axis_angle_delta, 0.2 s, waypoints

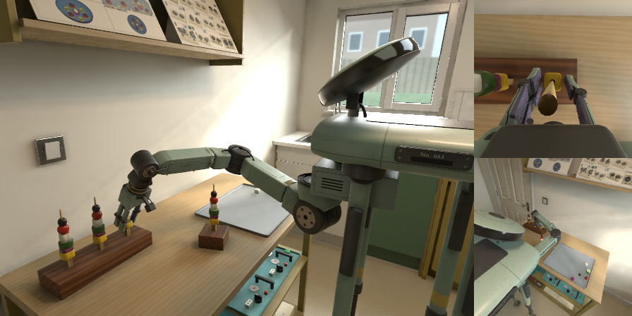R 801 250 105, 45 0 -89, 1 -100 0, 43. Base. Camera 32 809 574, 49 -83 -27, -86 -52 1

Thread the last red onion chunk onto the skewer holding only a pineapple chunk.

position: -5.6 -0.7 3.7; rotation: -0.25 0.94 0.22 0.2
base: -0.1 0.1 0.0
